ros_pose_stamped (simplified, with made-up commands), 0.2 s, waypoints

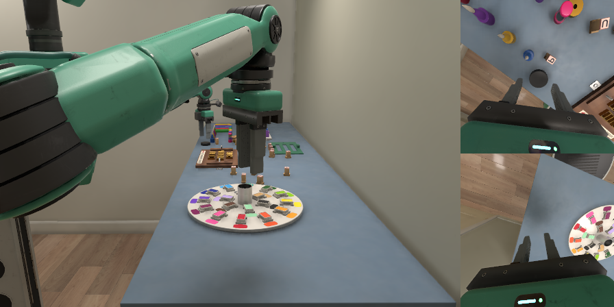R 389 -441 225, -1 0 -100, -14 99 0, 29. L 614 648 50, 0 0 -100, 18 -98 0, 62. Base. Camera 172 -950 387, 33 91 -25, 94 -34 -1
right_pose: {position: {x: 0.3894, y: -0.4406, z: 0.2253}, orientation: {x: 0.071, y: -0.997, z: 0.000, w: 0.003}}
right_gripper: {position: 0.0295}
left_pose: {position: {x: 0.6136, y: 0.6481, z: 0.0503}, orientation: {x: 0.996, y: 0.093, z: 0.000, w: 0.002}}
left_gripper: {position: 0.0619}
base: {forward: 0.0000, left: 0.0000, turn_left: 0.000}

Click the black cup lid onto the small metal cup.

right_pose: {position: {x: 0.3893, y: -0.4407, z: 0.2253}, orientation: {x: 0.071, y: -0.997, z: 0.000, w: 0.003}}
left_pose: {position: {x: 0.6135, y: 0.6461, z: 0.0503}, orientation: {x: 0.996, y: 0.092, z: 0.000, w: 0.002}}
base: {forward: 0.0000, left: -0.0001, turn_left: 0.000}
